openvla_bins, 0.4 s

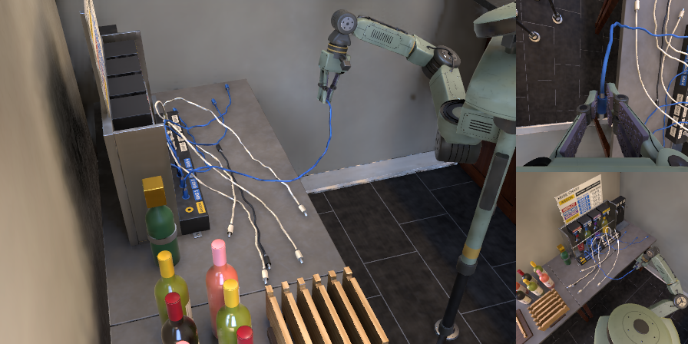R 223 -249 1810, -18 90 40, -92 -1 -40, 14. Base. Camera 1924, -3 -78 -62

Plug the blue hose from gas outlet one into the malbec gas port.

130 126 122 137 76 100 0 128 128 128
